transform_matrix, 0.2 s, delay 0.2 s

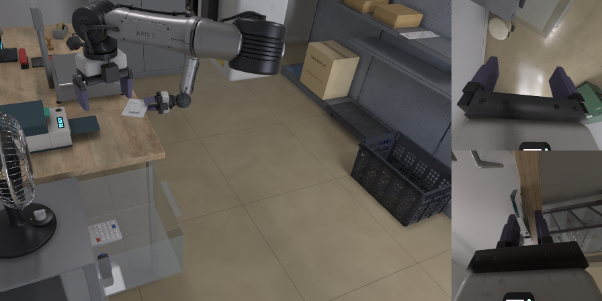R 220 -404 216, 99 -13 -3, -3 1 -100, 30. L 498 332 714, 0 0 -100, -96 -27 0, 94. Base. Camera 598 1116 1169, -38 -69 -61, -91 41 9
right matrix: -0.132 -0.032 0.991 0.220 -0.991 0.008 -0.132 -0.404 -0.004 -0.999 -0.033 0.216; gripper: 0.030
left matrix: 0.270 -0.963 0.004 0.498 -0.963 -0.270 -0.002 0.332 0.004 -0.003 -1.000 0.714; gripper: 0.094
base: 0.000 0.000 0.000

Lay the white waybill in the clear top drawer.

right matrix: -0.132 -0.034 0.991 0.226 -0.991 0.008 -0.132 -0.406 -0.003 -0.999 -0.035 0.216; gripper: 0.000
left matrix: 0.270 -0.963 0.004 0.498 -0.963 -0.270 -0.003 0.332 0.004 -0.003 -1.000 0.714
